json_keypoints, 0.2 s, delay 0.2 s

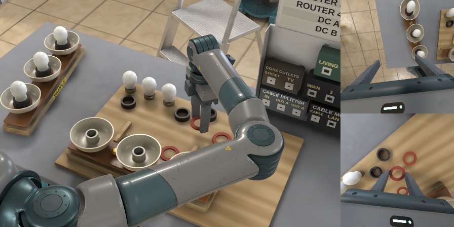R 659 -287 932, 0 0 -100, -72 -70 0, 57. L 564 410 1205, 0 0 -100, 0 -100 0, 128. Base. Camera -264 -633 1917, 65 31 -70, 43 -90 -1
{"right": {"points": [659.0, -287.3, 1051.6, 687.0, -260.4, 931.7, 631.8, -314.0, 931.5]}, "left": {"points": [564.6, 410.1, 1324.8, 564.4, 336.0, 1204.9, 564.3, 484.0, 1204.8]}, "base": [0.0, 0.0, 0.000]}

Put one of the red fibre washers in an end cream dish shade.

{"right": {"points": [561.0, -314.5, 1121.8, 583.9, -291.8, 1001.8, 537.4, -336.9, 1001.9]}, "left": {"points": [564.2, 409.8, 1325.1, 564.1, 335.7, 1205.1, 564.0, 483.7, 1205.0]}, "base": [0.1, -0.1, 0.000]}
